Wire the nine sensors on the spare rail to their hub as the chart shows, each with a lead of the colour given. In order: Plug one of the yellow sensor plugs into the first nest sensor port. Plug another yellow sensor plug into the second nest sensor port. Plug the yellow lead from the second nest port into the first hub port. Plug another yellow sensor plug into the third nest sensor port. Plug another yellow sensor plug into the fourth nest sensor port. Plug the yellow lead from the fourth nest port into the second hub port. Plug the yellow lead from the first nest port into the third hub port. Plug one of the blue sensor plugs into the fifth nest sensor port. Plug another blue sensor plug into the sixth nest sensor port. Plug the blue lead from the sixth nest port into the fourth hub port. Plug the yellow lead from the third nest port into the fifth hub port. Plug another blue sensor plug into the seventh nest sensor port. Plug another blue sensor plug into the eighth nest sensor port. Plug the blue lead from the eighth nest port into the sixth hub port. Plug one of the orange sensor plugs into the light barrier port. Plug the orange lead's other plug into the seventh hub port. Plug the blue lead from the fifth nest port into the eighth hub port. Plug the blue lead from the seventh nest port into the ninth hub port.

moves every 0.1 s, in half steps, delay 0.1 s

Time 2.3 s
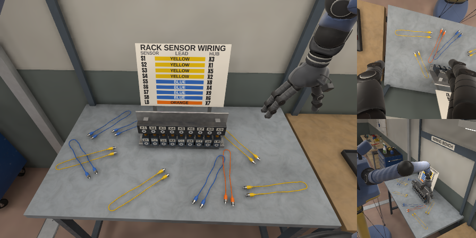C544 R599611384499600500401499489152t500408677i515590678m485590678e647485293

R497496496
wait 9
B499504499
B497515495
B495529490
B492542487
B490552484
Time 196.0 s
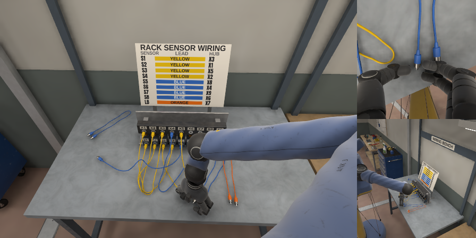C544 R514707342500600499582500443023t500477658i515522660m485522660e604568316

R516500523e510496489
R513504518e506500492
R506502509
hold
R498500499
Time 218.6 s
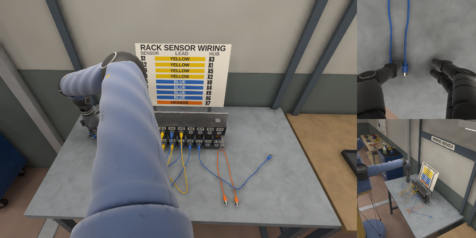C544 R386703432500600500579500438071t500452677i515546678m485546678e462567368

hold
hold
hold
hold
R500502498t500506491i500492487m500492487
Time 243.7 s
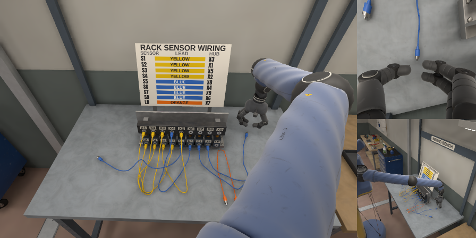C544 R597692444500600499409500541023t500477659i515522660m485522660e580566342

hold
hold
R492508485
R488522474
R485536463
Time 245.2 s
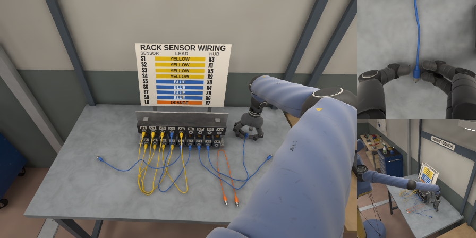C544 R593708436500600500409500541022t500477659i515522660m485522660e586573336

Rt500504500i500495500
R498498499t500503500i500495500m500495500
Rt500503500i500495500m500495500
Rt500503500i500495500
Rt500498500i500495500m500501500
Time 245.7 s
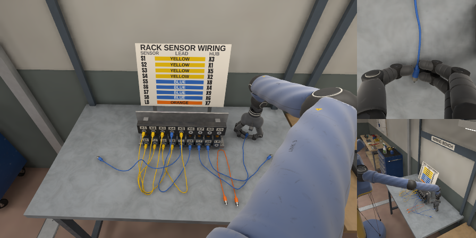C544 R593708436500600500409500541009t500482659i515514660m485515660e586573336

Ri500495500
Ri500498500
Rt500506497i500497498m500495498
Rt500512495i500494496m500490496
Rt500516492i500490494m500487494
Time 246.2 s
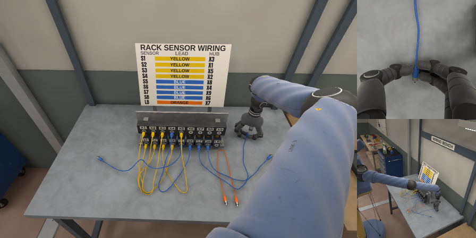C544 R593708436500600500409499541008t500482658i515510660m485515659e586573336

R497494497
R497478497i500489494
R497456497t500514492m500488494
R497430495t500511495i500491496m500490496e502466501
R493414487500498500500t500509495i500492496m500491496e511452493
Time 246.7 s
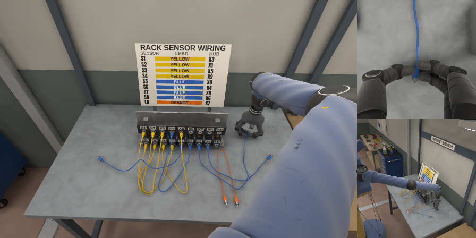C544 R593702436500600501409500541005t500485658i515510659m485514659e588570335

R481406464500494500500t500510495m500490496
R469410433498490500500t500511494i500491495
R462412411498486500500t500512493i500490494m500488494
R454418398498482500500t500514492i500488493m500487493
R451420393498480500500e553460423
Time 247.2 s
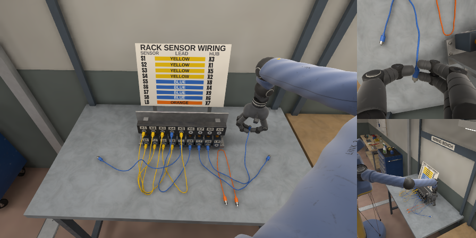C544 R587679421501600501406500533005t500484658i515510660m485514660e601555321

R449420393496482501500m500487493e546466427
R445422392496482501500t500514492e542476428
R440426395496480501500e537480433
R420446400496480501500e526488453
R402462411496480501500e511492477
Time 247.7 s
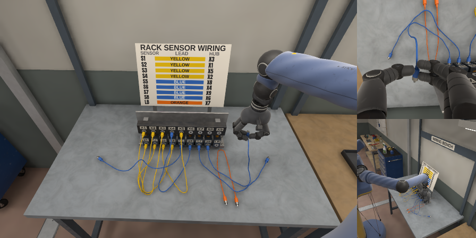C544 R573660393501600502401501516004t500485658i515510660m485514660e616546298

R384488429494480501500e496496507
R374512446495482503500e483502533
R368526464496482507500e475504549
R365538477495484514500e469510557
R368542499495488520500e467520559
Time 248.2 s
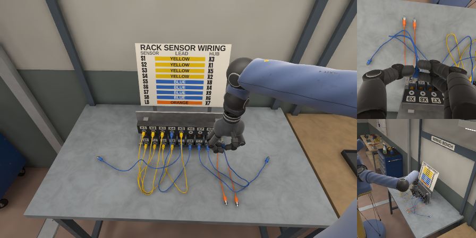C544 R541661377499600500400499499004t500485658i515510660m485514660e614545300

R376542522496492526500e468530555
R397538552497496532500e472534546
R423536574498498533500e475540541
R453526584498500527500e473534540
R472522579500500516500e472524538
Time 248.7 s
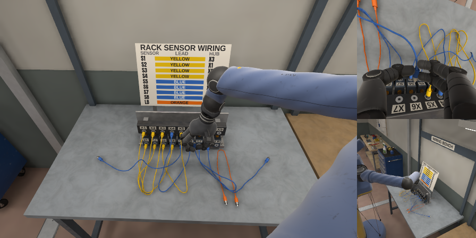C544 R514671389476597496403476494004t500485658i515510660m485514660e605551315

R488518563e477520530
R495506547501502504500t500513493i500489494m500488494e481508523
R497500523t500510494i500491495m500489495e491504513
Rt500510495m500490495e499508504
hold
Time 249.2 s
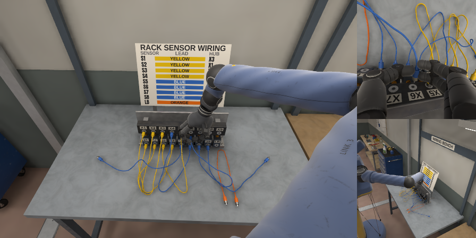C544 R512674402471595495405470495005t500485658i515510660m485514661e599554323

R498502499502500500500
R498500499
R498496499
hold
hold
hold
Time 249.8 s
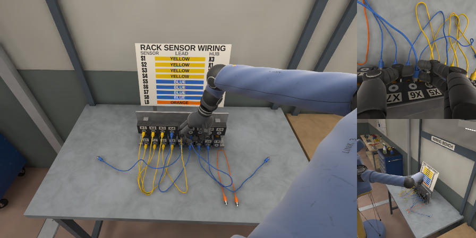C544 R512675402471596496405471494005t500485658i515510660m485514661e599554323

hold
R498498500504502499500
R501500504506504501500
R501500506506504501500
R500500508
R498498509
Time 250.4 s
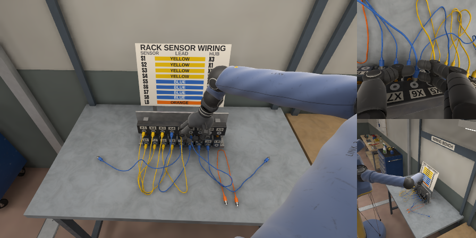C544 R512675403471596500405471495005t500485658i515510660m485514661e600555322

R498496509
R498496509
R498496509
R498496509t500511494i500490495m500489495
R498496509t500513493i500489494m500488494
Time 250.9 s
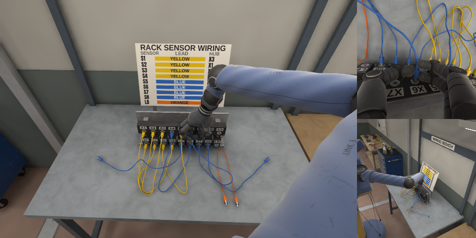C544 R513675406471596500405471495005t500485658i515510660m485514661e599555323

R498496511t500514492i500488493m500486493
R499496513i500487493
R499496515
R499496513t500514492
R499496513
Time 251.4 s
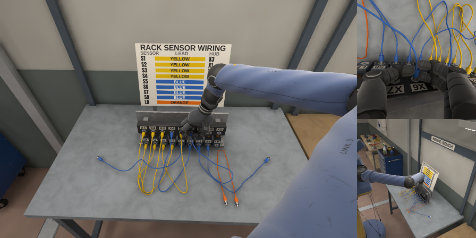C544 R513675407471596500405471495004t500485658i515510660m485514661e598555324

R498496499
hold
hold
hold
hold
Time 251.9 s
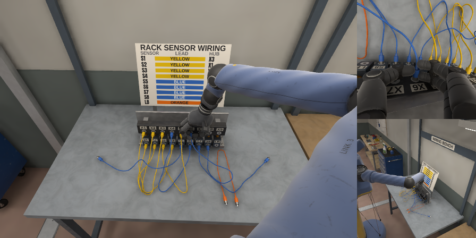C544 R513675407471596500405471495004t500485658i515510661m485514661e598555324

hold
R500496498
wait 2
R497496497t500513492i500489493m500488493
R497498497t500504496i500498496m500496496
Rt500495500i500509499m500505498
Rt500491502i500512500m500508500
Rt500491502i500512501m500508500
Rt500494501i500506501
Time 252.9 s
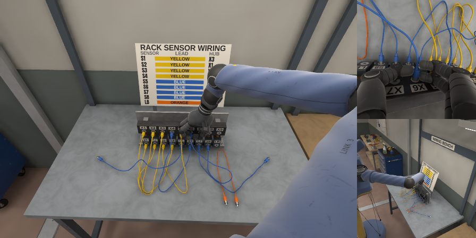C544 R513675407471596500405471495013t500481658i515516659m485518660e599555324

R500496498t500499499m500502500
R499492496
R503478489
R505462478500500498500
R504448456500500492500
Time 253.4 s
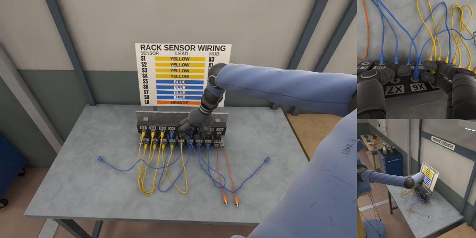C544 R513674406471596500405471495024t500476658i515523660m485523660e599555323

R501442436498496484500
R503446419497486480500e507460486
R504456415499470480500e503460489
R513478427501450485500e502472491
R521498443500432492500e501484496
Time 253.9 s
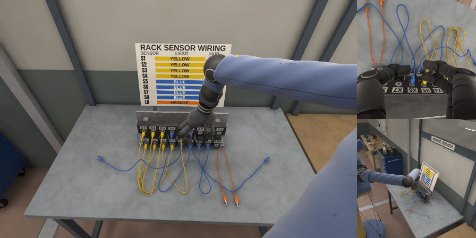C544 R515661389483599499403483485023t500476658i515523660m485523660e603546317

R526512455499424494500e500494498
R525514459499424496500e501496498
R525514457499424496500e503496495
R525512457501424498500e506494492
R524516455501424498500e509498487
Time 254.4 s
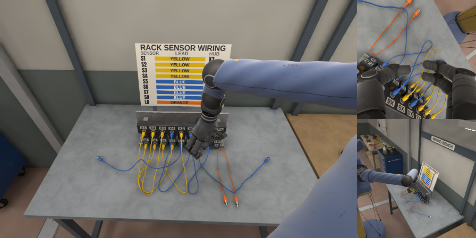C544 R523664377492599492432489427023t500476658i515523660m485523660e604542315

R523514459503424497500
R525518457502424500500
R525518459502424500500
R526524456502424500500e517506477
R525524457504424499500e518506473
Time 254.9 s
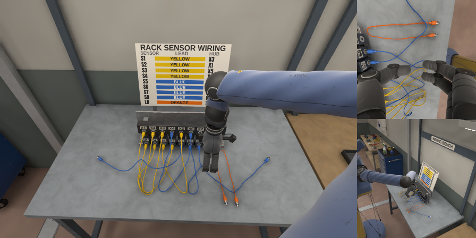C544 R530669366499600491497491400023t500476658i515523660m485523660e608543310

R525524457504424501500e523510468
R525526457502424501500
R525528457502426501500
R526532457503426503500
R526530456501424504500e531522449
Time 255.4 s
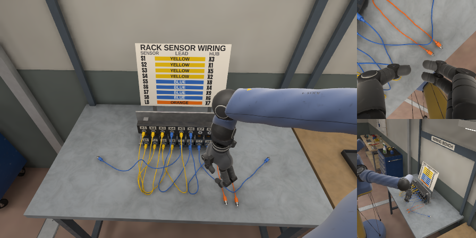C544 R537677355504600496562495422023t500476658i515523660m485523660e613546302

R526532456501424504500e527518450
R526532457503424503500e528522446
R527532458501424504500e531530441
R525530461501428504500
R522528464501436504500e531558433
